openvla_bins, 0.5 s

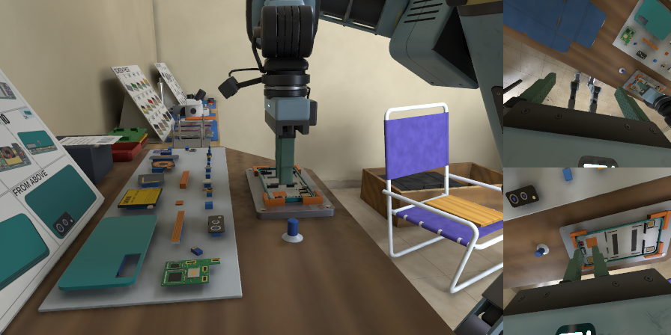R 51 9 557, 1 96 30, -10 -29 95, 20. L 92 -126 207, 1 96 30, -35 -27 90, 110. Base. Camera 226, -1 -96 -30

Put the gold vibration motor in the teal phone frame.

91 110 188 128 128 128 46 128 128 128 128 128 128 255 128 128 128
